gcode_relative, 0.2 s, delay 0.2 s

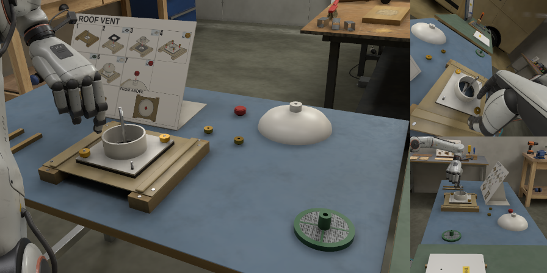R 542 303 118, 0 0 -100, -20 -98 0, 33, tips 21 29 177, 22 105 178, 8 62 105, -14 57 94, -31 57 83. Base. Camera -95 -347 526, 78 42 -47, 46 -89 -4

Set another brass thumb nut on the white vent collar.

G91 G1 X40.7 Y-17.9 Z2.0 A-0.2 B-0.2 C5.0 S34.0
